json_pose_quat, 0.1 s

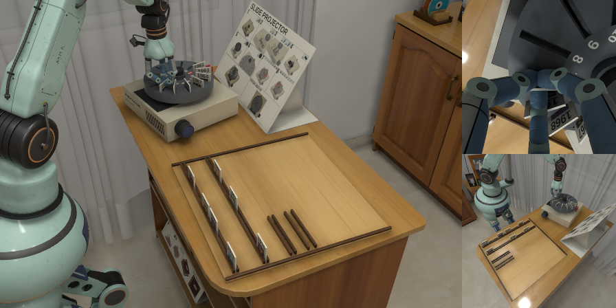R 390 322 151, 4 -4 -100, 99 14 4, 0, tips 0 -8 145, 6 2 145, -9 5 146. Base. Camera 9 -994 918, 33 72 -61, 91 -42 0
{"arm": {"position": [0.390, 0.322, 0.151], "rotation": [0.028, 0.657, 0.753, -0.001], "gripper": 0.000, "thumb": [0.000, -0.008, 0.145], "index": [0.006, 0.002, 0.145], "middle": [-0.009, 0.005, 0.146]}, "base": [0.000, 0.000, 0.000]}

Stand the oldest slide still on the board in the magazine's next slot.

{"arm": {"position": [0.390, 0.322, 0.149], "thumb": [0.000, -0.004, 0.143], "index": [0.000, -0.001, 0.142], "middle": [-0.001, 0.001, 0.142]}}
